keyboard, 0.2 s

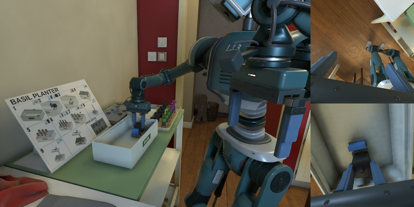R -81 386 871, 0 100 0, -94 0 33, 33. L 181 154 315, 0 100 1, -25 -1 97, 110. Base. Camera 447, 0 30 95, 100 0 0

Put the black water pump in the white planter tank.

R> f6 e1 x6
